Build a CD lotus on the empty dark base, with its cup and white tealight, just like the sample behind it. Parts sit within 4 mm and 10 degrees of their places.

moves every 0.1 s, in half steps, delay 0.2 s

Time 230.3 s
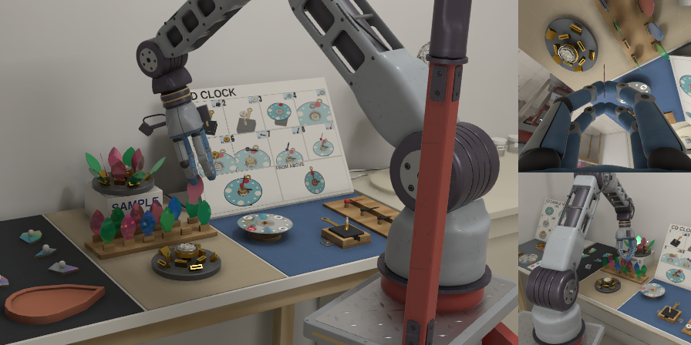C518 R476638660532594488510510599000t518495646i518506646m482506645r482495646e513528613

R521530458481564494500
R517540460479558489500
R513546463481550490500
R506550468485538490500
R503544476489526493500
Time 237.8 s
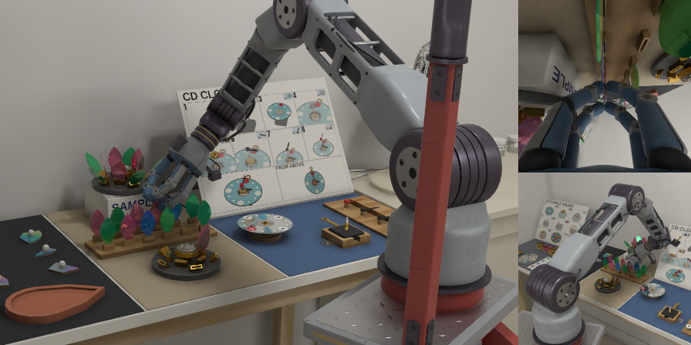C518 R451656677442570459555497417000t518495647i518509646m482506647r482493647e524550640

R501444476505478491500t500515492i500477488m500478487r500522488
R500438454506462485500
R498440433506448481500
R496454417505436478500
R495476409498430480500
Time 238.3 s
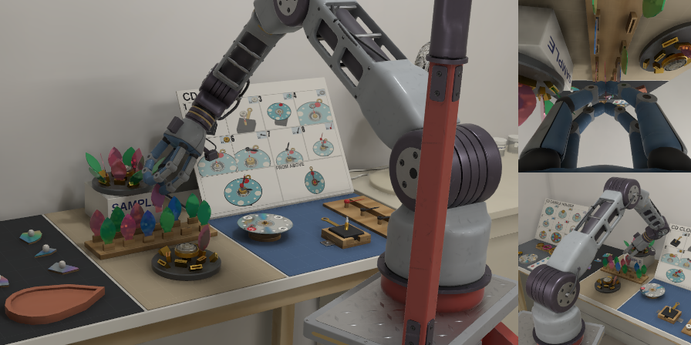C518 R451645672452575454566497425000t518496646i518508645m482504646r482494645e523543635

R498496403492428481500
R502518405486430484500
R505536410482434486500
R509548427479446489500
R511552445481460494500
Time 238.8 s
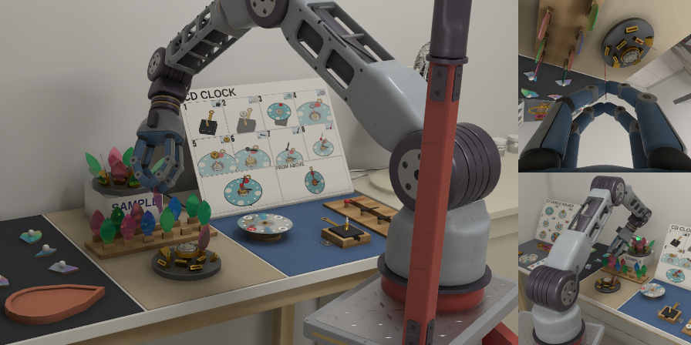C518 R452640649497578438595483474000t518496646i518508645m482504646r482494645e510545627

R512548467486474496500
R508540483492486497500
R507526495
hold
hold
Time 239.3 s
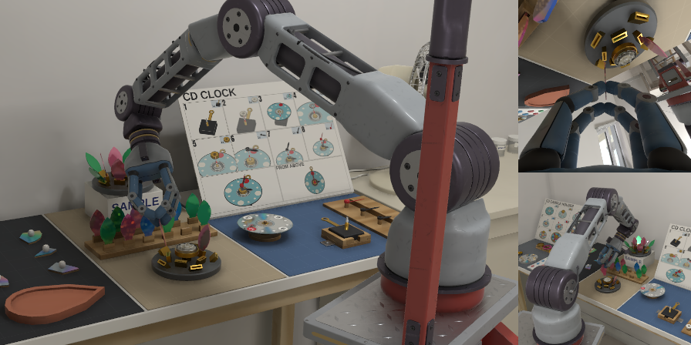C518 R456652636523569431597476508000t518496646i518508645m482504646r482494645e500557625

hold
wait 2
R500502498
R500506496
R502508496
R502510498
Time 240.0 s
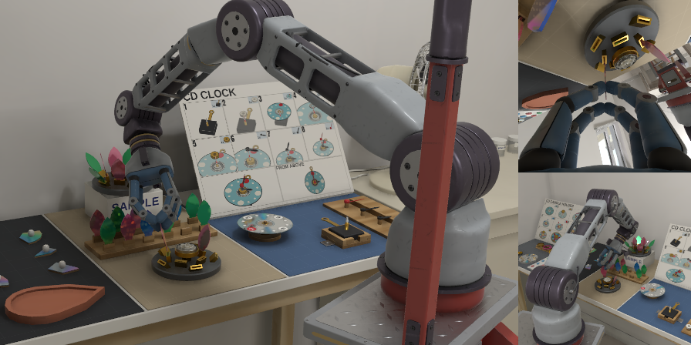C518 R456653636523569431597476509000t518496646i518508645m482504646r482494645e499558625

R502510500
R502510500
R502508500
R502508500
R502510500
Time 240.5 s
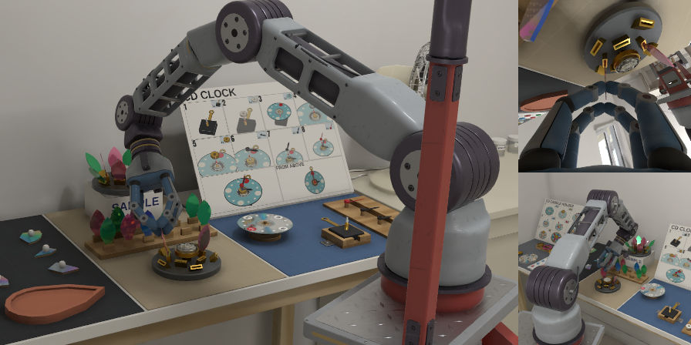C518 R456656635523569431597476509000t518496646i518508645m482504646r482494645e499559626

R502510500
R502508500
hold
hold
hold
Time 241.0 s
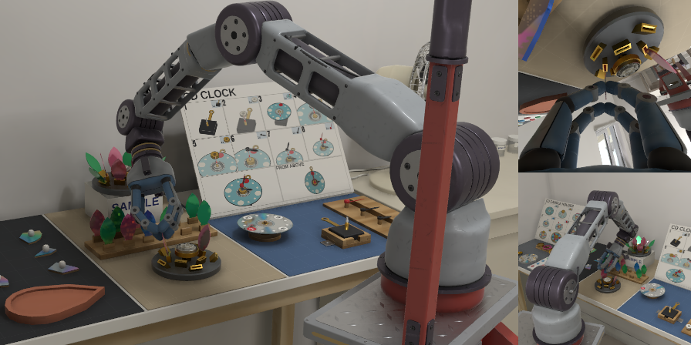C518 R457658635523569431597476509000t518496646i518508645m482504646r482494645e499560626

Rt500507497i500488495m500488495r500511495
R498500500t500501500i500499500m500499500r500501500
Rt500499500i500501500m500501500r500499500
hold
Rt500499499i500500499m500500499r500500499
Ri500501499m500501499r500499499
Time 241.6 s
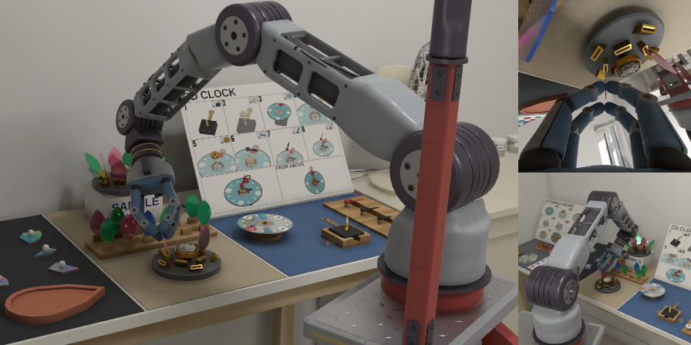C518 R457658635523569431597476509000t518495646i518509646m482506646r482492646e499560626

Rt500495500i500505500m500504500r500496500
Rt500491500i500508500m500507500r500494500
R499494506t500492501i500506501r500495501
R497484512i500503501m500505501
R489470523504504500500i500500501
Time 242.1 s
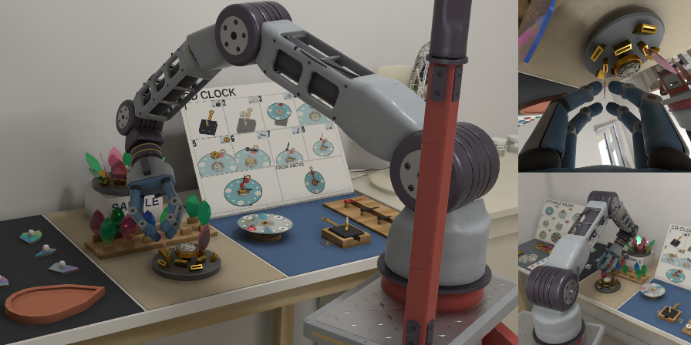C518 R457657636523569431597476509013t518487646i518516646m482512646r482487646e499560626

R480460534508510501500i500498500
R468450544518524500500i500498500r500499500
R457448551526538501500
R451448552532552502500
R445460550532562504500
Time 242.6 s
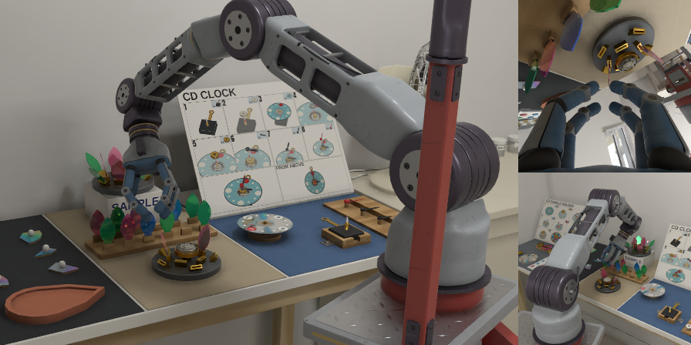C518 R451649643516574435597476495014t518485647i518515646m482514647r482486646e501558627

R444474543529568508500
R443488539527568511500
R440508533520566515500
R439524525514562516500
R446540515508550515500
